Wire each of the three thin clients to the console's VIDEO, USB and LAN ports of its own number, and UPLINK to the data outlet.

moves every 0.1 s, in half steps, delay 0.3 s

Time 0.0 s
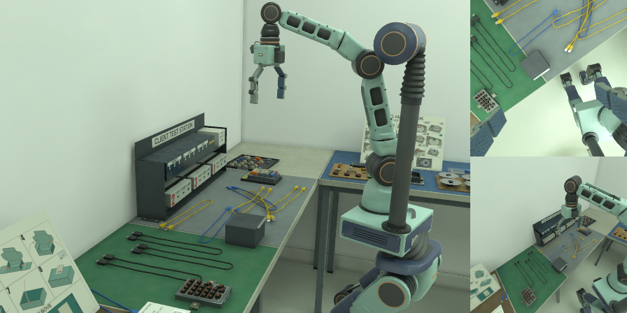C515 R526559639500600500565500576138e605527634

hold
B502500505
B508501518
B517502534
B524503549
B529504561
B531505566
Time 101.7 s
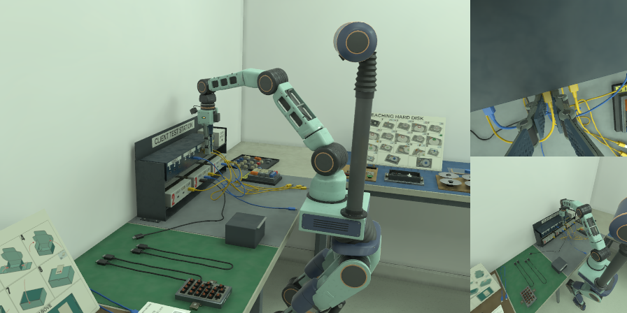C515 R472633755502600500534499594013e535550696

R475498509502500505500
R476498508
R476498508
hold
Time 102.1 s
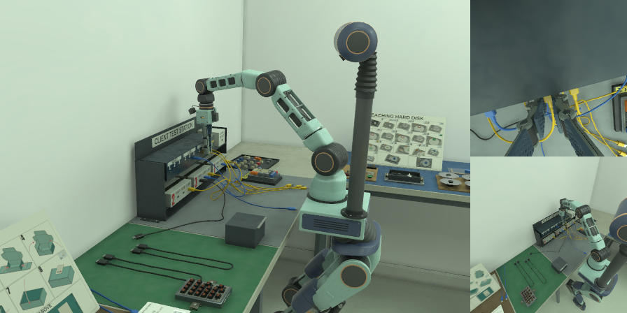C515 R471632756503600500534499594013e533552697

hold
R492498503
R506500497
R509498496
hold
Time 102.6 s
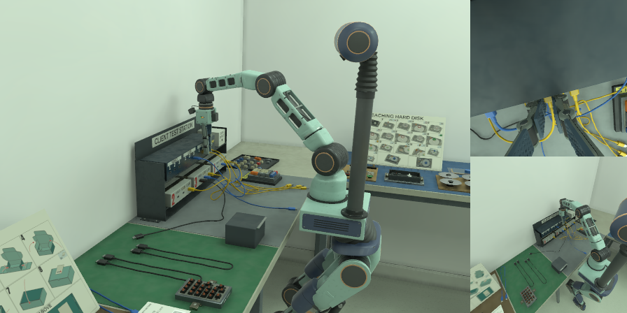C515 R471632756503600499534500594013e533553698

hold
R501498498500500500500
hold
hold
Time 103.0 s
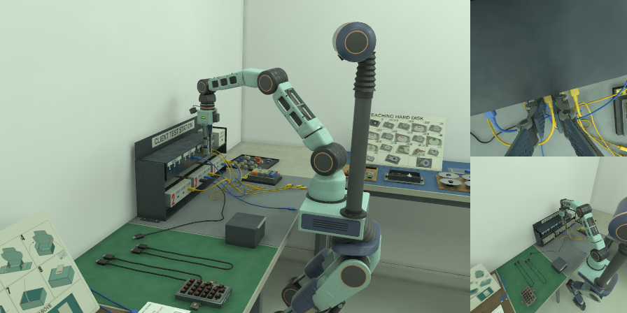C515 R471633756500600501534499594013e535549696

R503498499
R500500500
hold
hold
hold
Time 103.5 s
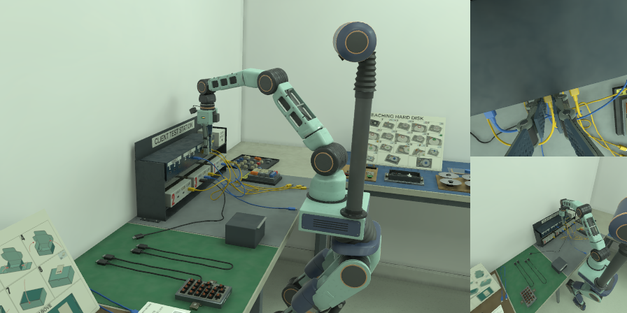C515 R471633756500600501534499594013e535549696

R500500500500500500510
R500500500500500500509
hold
hold
hold
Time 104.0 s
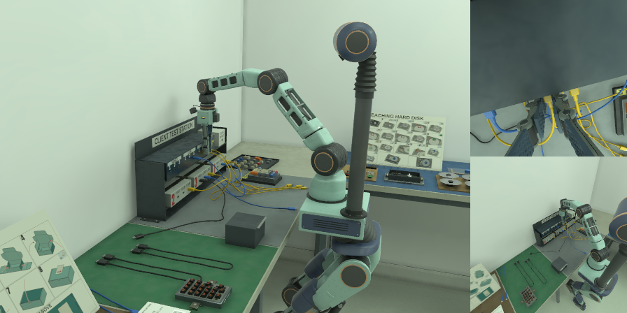C515 R471633756500600501534499594015e535549696

R505490498
R512478495498500499500
R522468484
R530466473501500503508
R541470447503500506500
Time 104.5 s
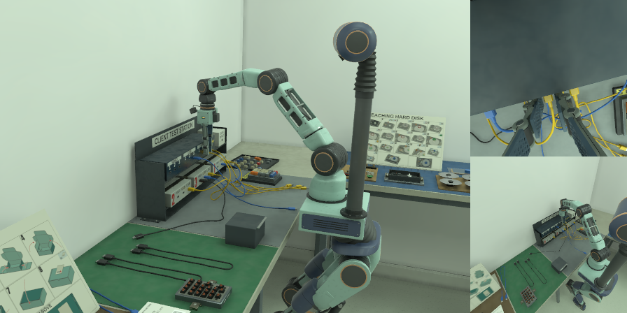C515 R471632755500600501534499594022e535549696

R550478420503500511500
R545494400506498514500
R531512392507498517500
R506532393506500519500
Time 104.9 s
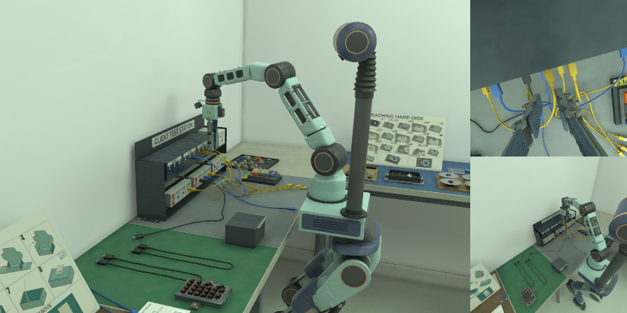C515 R477625749498600502534499594029e543541689

R484548400505500521500
R463562411505500521500
R444570421506500519500
R433570438505500516500
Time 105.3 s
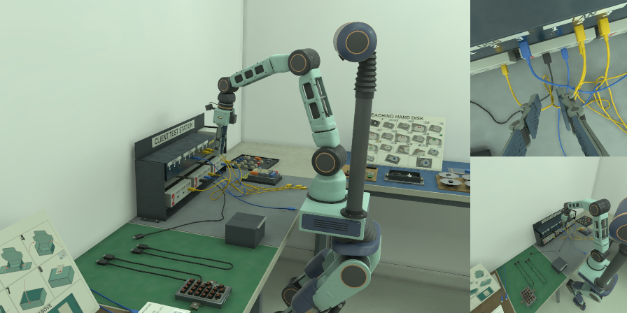C515 R483627727484598507534499594030e562529673

R432564453503500515500
R446550470503500513500
R464532482
R480516492
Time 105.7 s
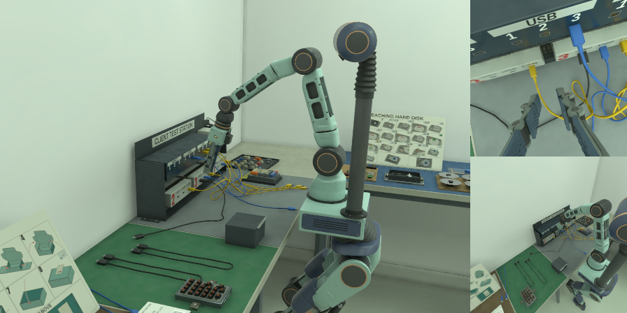C515 R473641710471595512534499594030e561528669

R492506498499500502500
hold
hold
hold
